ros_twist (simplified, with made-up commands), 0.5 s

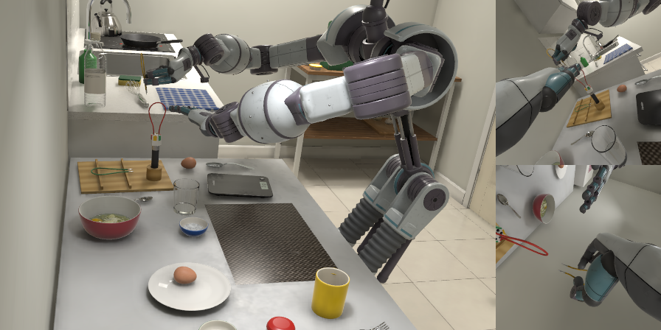R 780 -175 358, 95 -11 -31, 11 99 -1, 10, tips 24 35 134, 26 77 135, 9 54 84. L 639 61 227, 21 -43 -88, -37 80 -48, 35, tips 73 -128 92, 38 -177 119, 6 -190 125. Base. Camera 853 1610 808, -23 -90 -37, -97 20 11

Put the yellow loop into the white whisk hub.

right_twist: {linear: {x: -0.075, y: 0.001, z: -0.014}, angular: {x: -0.01, y: -0.43, z: -0.31}}
right_gripper: {position: 0.000}
right_thumb: {thumb_x: 0.002, thumb_y: 0.004, thumb_z: -0.002}
right_index: {index_x: 0.000, index_y: 0.000, index_z: 0.000}
right_middle: {middle_x: 0.000, middle_y: 0.002, middle_z: -0.005}
left_twist: {linear: {x: 0.000, y: 0.000, z: 0.000}, angular: {x: 0.00, y: 0.00, z: 0.00}}
left_gripper: {position: 0.035}
left_thumb: {thumb_x: 0.000, thumb_y: 0.000, thumb_z: 0.000}
left_index: {index_x: 0.000, index_y: 0.000, index_z: 0.000}
left_middle: {middle_x: 0.000, middle_y: 0.000, middle_z: 0.000}
cmd_vel: {linear: {x: 0.000, y: 0.000}, angular: {z: 0.000}}
